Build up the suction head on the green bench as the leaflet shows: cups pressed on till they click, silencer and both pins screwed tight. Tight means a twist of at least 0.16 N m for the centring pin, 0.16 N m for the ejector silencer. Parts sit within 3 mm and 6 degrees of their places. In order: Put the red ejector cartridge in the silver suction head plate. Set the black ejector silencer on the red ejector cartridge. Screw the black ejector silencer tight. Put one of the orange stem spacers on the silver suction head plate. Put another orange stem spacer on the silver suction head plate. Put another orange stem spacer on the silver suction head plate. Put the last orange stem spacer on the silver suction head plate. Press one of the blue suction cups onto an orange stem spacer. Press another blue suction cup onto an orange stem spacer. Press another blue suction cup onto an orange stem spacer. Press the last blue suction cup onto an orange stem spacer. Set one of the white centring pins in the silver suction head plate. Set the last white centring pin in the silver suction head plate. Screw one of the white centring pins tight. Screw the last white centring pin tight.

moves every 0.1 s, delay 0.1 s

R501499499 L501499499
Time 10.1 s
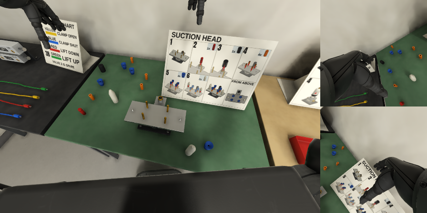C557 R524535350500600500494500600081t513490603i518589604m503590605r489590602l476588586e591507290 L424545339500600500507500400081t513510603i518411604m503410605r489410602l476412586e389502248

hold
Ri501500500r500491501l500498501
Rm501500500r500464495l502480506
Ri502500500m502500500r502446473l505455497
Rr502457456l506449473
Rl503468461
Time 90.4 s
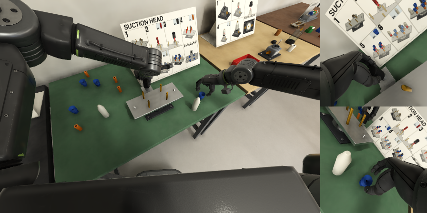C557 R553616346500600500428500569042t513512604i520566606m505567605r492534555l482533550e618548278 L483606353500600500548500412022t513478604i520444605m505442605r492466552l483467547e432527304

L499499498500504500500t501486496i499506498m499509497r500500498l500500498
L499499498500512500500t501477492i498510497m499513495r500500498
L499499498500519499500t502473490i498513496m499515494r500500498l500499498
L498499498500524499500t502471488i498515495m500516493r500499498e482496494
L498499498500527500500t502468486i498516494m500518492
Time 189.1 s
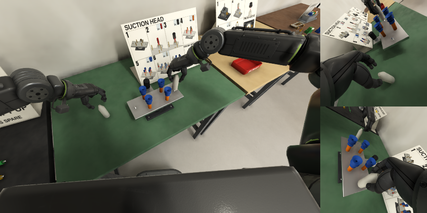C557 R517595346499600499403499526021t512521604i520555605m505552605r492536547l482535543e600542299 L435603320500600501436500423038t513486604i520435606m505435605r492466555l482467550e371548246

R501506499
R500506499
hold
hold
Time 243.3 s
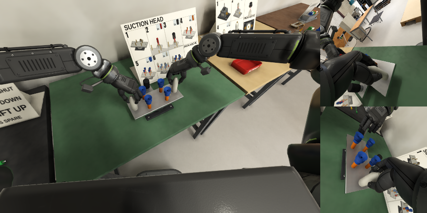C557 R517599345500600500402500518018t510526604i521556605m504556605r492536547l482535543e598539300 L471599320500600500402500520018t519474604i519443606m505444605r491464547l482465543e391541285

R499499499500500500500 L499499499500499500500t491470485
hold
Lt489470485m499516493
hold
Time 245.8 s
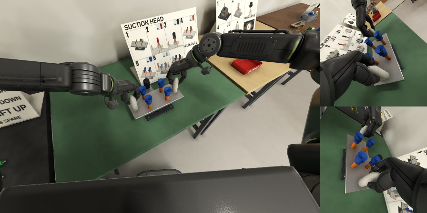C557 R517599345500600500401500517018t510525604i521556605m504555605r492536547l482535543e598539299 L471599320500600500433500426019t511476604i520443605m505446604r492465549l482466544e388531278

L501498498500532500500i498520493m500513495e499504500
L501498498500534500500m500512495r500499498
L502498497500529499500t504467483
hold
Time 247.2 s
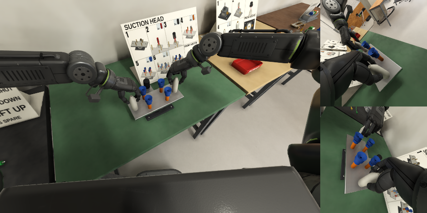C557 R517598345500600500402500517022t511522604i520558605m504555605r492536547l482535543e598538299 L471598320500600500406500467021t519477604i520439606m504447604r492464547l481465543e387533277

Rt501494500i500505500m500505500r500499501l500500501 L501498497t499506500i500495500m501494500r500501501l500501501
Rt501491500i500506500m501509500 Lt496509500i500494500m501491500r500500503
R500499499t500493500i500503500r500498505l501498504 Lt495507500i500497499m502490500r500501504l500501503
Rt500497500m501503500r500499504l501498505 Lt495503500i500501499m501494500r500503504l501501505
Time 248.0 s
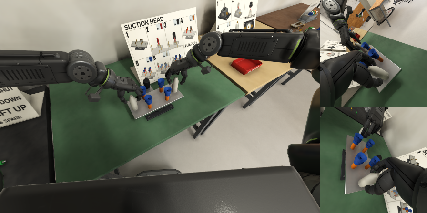C557 R517598345500600500402500518037t512515604i520564606m505564605r492534553l482533548e598538300 L471598320500600500405500467036t513485604i520436605m505436605r492466555l482467549e387533278

Rl500500501 Lr500500501
Rr500500502l500500501
Rl500500501
Rr500500502 Ll500500501
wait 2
L500501498500498500500t500495500i500505500m500504500
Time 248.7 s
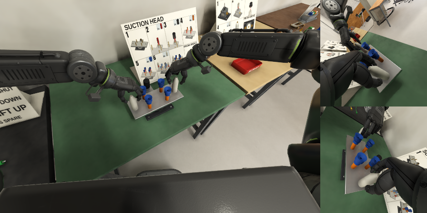C557 R517598345500600500402500518037t512515604i520564606m505564605r492534556l482533550e598538300 L471598321500600500405500467036t513485604i520436605m505436605r492466555l482467550e387533278

L500502498500496500500
Lm500504500
L501501499500500500500t500496500i500505500m500504500
L500500499500504500500t500496500i501500500m500504500
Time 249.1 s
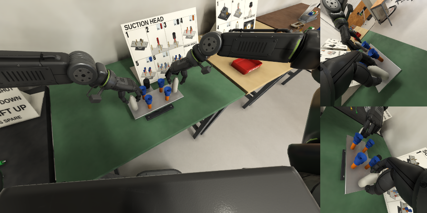C557 R517598345500600500402500518037t512515604i520564606m505564605r492534556l482533550e598538300 L471598320500600500406500465027t513480604i520441605m505441605r492466555l482467550e387533278

L500500499500509500500i500499500m500504501
L500500499500516500500t500496500m500504501
L500500499500524500500t499500500i500501500m501500500
L500500499500529500500t500490498i499506499m500504498r500500499l501500499
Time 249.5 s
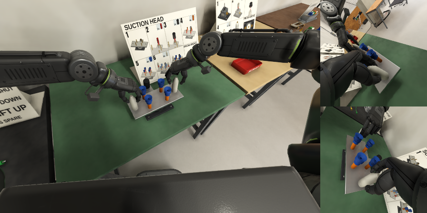C557 R517598345500600500402500518037t512515604i520564606m505564605r492534556l482533550e598538300 L471598320500600500402500480023t513477605i520440605m505444606r492466555l482467550e388536279

L500500499500532500500t501480493i499511497m500509495r500500497l501500498e507514513
L500499499500532500500t503471487i498516495m500514493
L500499498500531500500t503469485i498518494m500516493l500500498
L500499497500522499500t501471486i498519494m500515493r500500498l500500498
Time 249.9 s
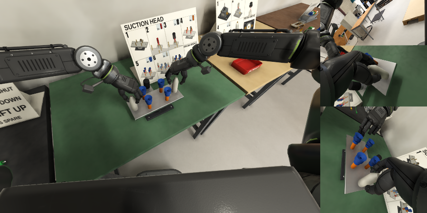C557 R517598345500600500402500518037t512515604i520564606m505564605r492534556l482533550e598538299 L471599321500600500401500513019t516474604i519441605m505445604r492466553l482467548e389540282

Lr500500498
Lt496471486r500500498l500500498
Lm500513494r500500498
hold
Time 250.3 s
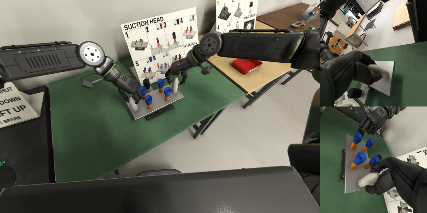C557 R517598345500600500402500518037t512515604i520564606m505564605r492534556l482533550e598538299 L471599321501600500404501527018t519474604i519441605m504446604r492467550l482467546e391542284

Lt494471486r500499498l500499498
R500493498 L500499496500504501500
R500482498 L500499496500511501500e507499507
R505468499 L500498496500513501500t496485495i500510498m501507497
R514457501 Lt500501500i500501500m501500500r500501501l500501501
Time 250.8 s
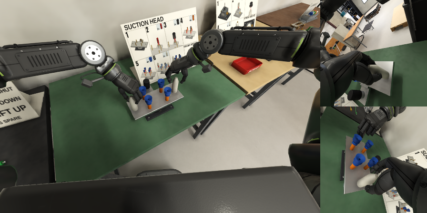C557 R517595345500600500402500518037t512515604i520564606m505564605r492534556l482533550e598537298 L471599321501600500405500532018t518474604i519441605m504447604r492466548l482466544e392542285

R527454504t500494500i500506500m500506500 L499497496i500499500m500498500
R540458507500499500500t500489500i500511500m500511500e516491483 L499497496t500501500i500499500m500497500
R546466509t500489500i500511500m500511500e516494483 L499497497t500501500i500498500m500498500
R546473510e514497485 Lt500502500i500497500m500498500
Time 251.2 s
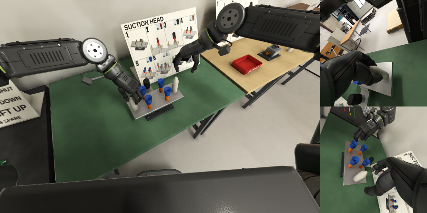C557 R527581347500600500402500517051t512508604i520571606m505571605r492534556l482533550e603534295 L471598320500600500408500538023t518477604i519439605m504443605r492467549l482467545e393542287

R539480509500499499500e510501490 L500492500t498508500i500495500m501494500r500500502l500500501
R530485507 L500481500t496507500i501497500m501494500l501501502
R519490503 L496468495i501500500m501495500r500500504l501501502
R510495501 L489458488500497500500t497502500i501502500m501499500l501501502
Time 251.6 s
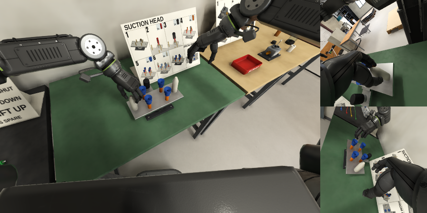C557 R540574350500600500401500516060t512503604i520576606m505576605r492534556l482533550e607534290 L471594321500600500408500538035t516483604i519435606m504437605r492467551l482467546e393541287

L480456478500494500500t498506500i500497500m501495500r500499503e479483472
L471460468500492500500t498511500i500491500m500490500r500500502l500500502e471486460
R499499498 L466468462500491500500t499512500i500489500m500489500
L467475463500491500500r499500501
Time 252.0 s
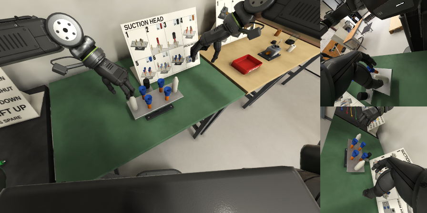C557 R541573351500600500401500516060t512503604i520576606m505576605r492534556l482533550e608534289 L464580313500600501405500532049t513491604i520430606m505430605r492467555l482468548e387535279

L472481469499492500500l500500501
L479486476499494500500
L486491484
hold
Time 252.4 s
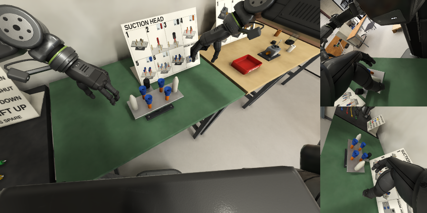C557 R541573351500600500401500516060t512503604i520576606m505576605r492534556l482533550e608534290 L455573303500600501403500523060t513497604i520425606m505425605r491467555l482468550e377536262

hold
hold
hold
hold
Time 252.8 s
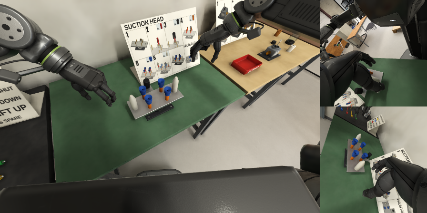C557 R541573351500600500401500516060t512503604i520576606m505576605r492534556l482533550e608534289 L454573302500600501403500523060t513497604i520425606m505425605r491467555l482468550e377536261

hold
hold
hold
hold
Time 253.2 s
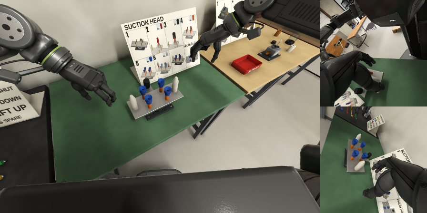C557 R541573351500600500401500516060t512503604i520576606m505576605r492534556l482533550e608534289 L454573302500600500403500523060t513497604i520425606m505425605r491467555l482468550e377536262

hold
hold
hold
hold
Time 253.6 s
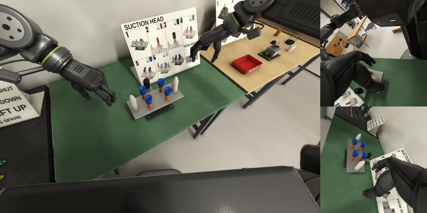C557 R541573351500600500401500516060t512503604i520576606m505576605r492534556l482533550e608534289 L454573302500600500403500523060t513497604i520425606m505425605r491467555l482468550e377536261

done
